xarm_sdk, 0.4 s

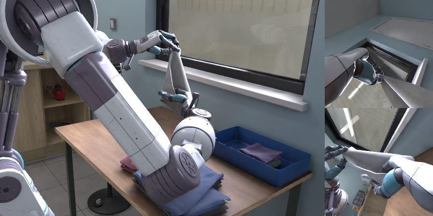R 584 66 260, -41 90 17, 91 42 -1, 25, tips 22 35 153, 30 80 154, 6 81 154. L 644 82 444, 92 -23 -33, -15 55 -82, 0, tips 21 -45 155, 30 -63 155, 6 -61 154. Base. Camera -205 -988 619, 56 77 -31, 81 -59 2
right.set_servo_cartesian([584.0, 66.3, 259.9, -3.9, -80.1, -61.4])
right.set_gripper_position(177)
right.move_thumb(21.6, 35.3, 152.9)
right.move_index(29.5, 80.2, 154.4)
right.move_middle(6.1, 80.8, 154.2)
left.set_servo_cartesian([644.4, 81.9, 444.4, -111.6, 28.1, -114.9])
left.set_gripper_position(0)
left.move_thumb(20.7, -45.3, 154.7)
left.move_index(30.2, -63.4, 155.1)
left.move_middle(5.7, -61.3, 154.3)
base.move(0.0, 0.0, 0.0)

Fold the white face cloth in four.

right.set_gripper_position(180)
right.move_thumb(21.7, 35.2, 152.9)
right.move_index(29.5, 80.1, 154.4)
right.move_middle(6.1, 80.7, 154.3)
left.set_servo_cartesian([644.5, 81.7, 444.8, -111.6, 28.1, -114.9])
left.move_thumb(22.7, -63.2, 148.7)
left.move_index(29.2, -52.7, 151.6)
left.move_middle(6.3, -57.8, 153.1)
base.move(-0.1, -0.1, 0.0)
